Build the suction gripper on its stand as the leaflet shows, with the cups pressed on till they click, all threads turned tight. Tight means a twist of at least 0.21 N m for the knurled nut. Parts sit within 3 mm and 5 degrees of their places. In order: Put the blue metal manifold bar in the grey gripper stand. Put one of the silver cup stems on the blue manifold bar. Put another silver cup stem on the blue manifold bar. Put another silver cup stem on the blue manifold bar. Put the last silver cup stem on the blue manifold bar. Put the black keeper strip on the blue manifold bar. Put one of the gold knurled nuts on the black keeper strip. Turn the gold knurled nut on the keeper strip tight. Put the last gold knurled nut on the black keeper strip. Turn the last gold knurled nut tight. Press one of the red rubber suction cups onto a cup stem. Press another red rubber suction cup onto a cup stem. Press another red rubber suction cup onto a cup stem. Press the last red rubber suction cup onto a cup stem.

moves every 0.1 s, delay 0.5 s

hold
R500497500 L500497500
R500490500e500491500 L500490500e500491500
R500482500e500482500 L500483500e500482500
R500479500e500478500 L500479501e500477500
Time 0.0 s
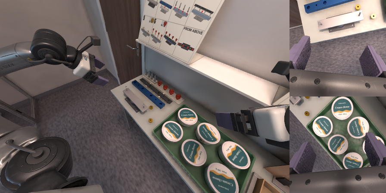C549 R563561284494583556599498514094e602562196 L453566340550579536533522408094e356548294 E550549

R500483500e500481499 L500482500e500479499
R500488500e500487500 L500488500e500486499
hold
L500499500
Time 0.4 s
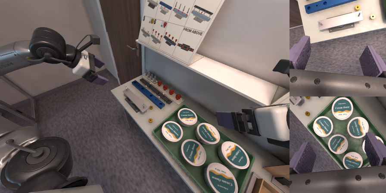C549 R563560284494583556599498514094e602563196 L453566340550579536533522408094e356549294 E550549

hold
hold
hold
R501501500
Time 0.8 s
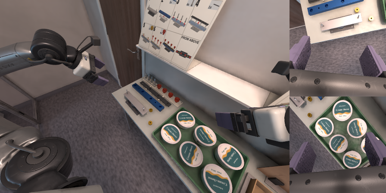C549 R563561284494583556599498514094e602562196 L453567340550579536533522408094e356548293 E550549

R503504499499498500500
R506511496499496500500e503504492
R511518493498493500500e506509484
R516526489497489500500e507512479
R519534486497486501500e508516473
R521540482498485502500e508518467
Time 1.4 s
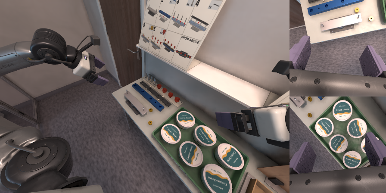C549 R564561284494583556599498514094e602562196 L453566340550579536533522408094e356547293 E550549

R523544477499484503500e508519460
R523547473500483504500e506519456
R523549469502483505500e503519456
R521549467503484505500e501517453
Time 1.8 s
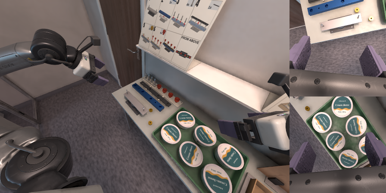C549 R568568281489585552597499524094e604566191 L453566340550579536533522408094e356547293 E550549

R519548465505486505500e498516454
R518545465506489505500e496514455
R515540465507491504500e494510459
R513536468507493503500e492511461
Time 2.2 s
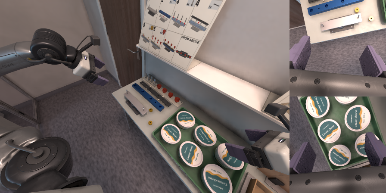C549 R577586272474584546589503546094e607573175 L453566340550579536533522408094e356547293 E550549

R510530471507495503500e492506467
R508525476506496502500e493504474
R507519481504497501500e494504479
R504511487503499500500e496501488
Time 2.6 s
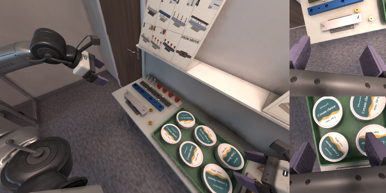C549 R586606258458579545577505563094e607580156 L453566340550579536533522408094e356547294 E550549

R502505494
hold
hold
hold
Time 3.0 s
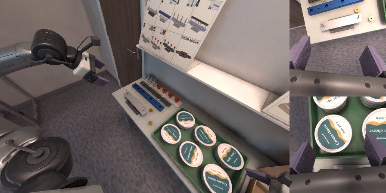C549 R590620245451572549572502570094e604583141 L453567340550579536533522408094e356547293 E550549

R500500500 B500501500
B500506500
B500512499
B500520498
B500526498
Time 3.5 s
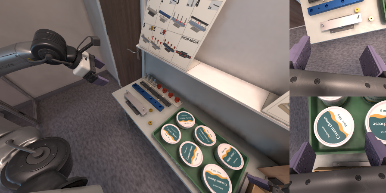C549 R591623242451571550571500570094e603584138 L453567340550579536533522408094e356547293 E550549

B500533498
B500538497
B501544497
B500549497
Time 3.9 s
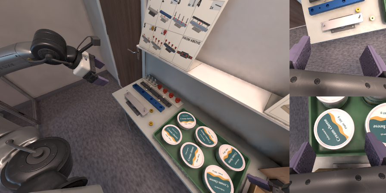C549 R591623242451571550571500570094e603584137 L453567340550579536533522408094e356547293 E550549

B499554496
B500559495
B500563495
B499567496
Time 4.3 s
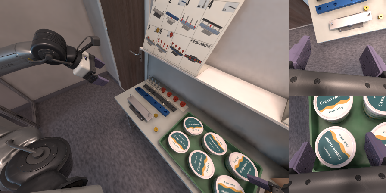C549 R591623242451571550571500570094e604584136 L453567340550579536533522408094e357547292 E550549

B499569495
B499572495
B498574495
B498575495
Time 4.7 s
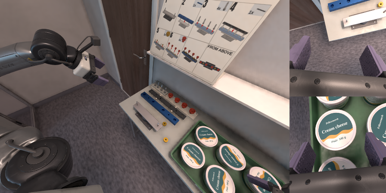C549 R591623242451571550571500570094e605584136 L453567340550579536533521408094e358547291 E550549

B498575494
B498575494
B497575494
B497573495
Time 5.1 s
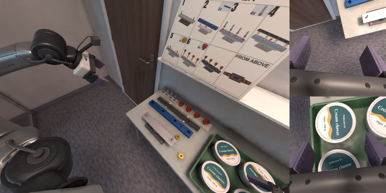C549 R591623242451571550571500570094e605584135 L453567340550579536533522408094e358547290 E550549

B497571495
B496569495
B496566495
B497563496
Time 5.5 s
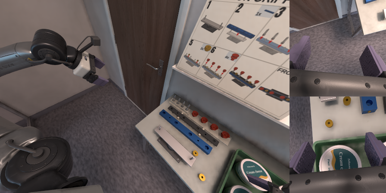C549 R591623242451571550571500570094e605584135 L453567340550579536533522408094e358547290 E550549

B497559496
B496554496
B496549496
B497544497
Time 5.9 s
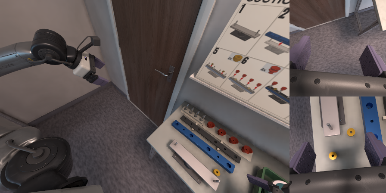C549 R591623242451571550571500570094e605584135 L453567340550579536533522408094e358547291 E550549

B498538497
B498532498
B498525498
B498519499
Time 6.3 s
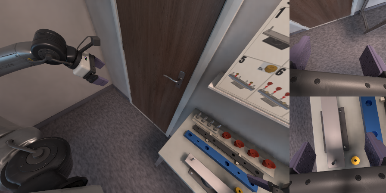C549 R591623242451571550571500570094e605584136 L453566340550579536533522408094e358547291 E550549

B499512499
B500506500
hold
hold
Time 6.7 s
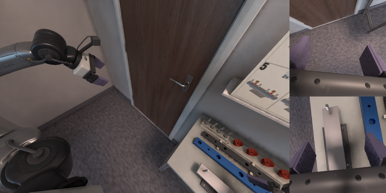C549 R591623242451571550571500570094e604584136 L453566340550579536533522408094e357547292 E550549

hold
hold
hold
hold
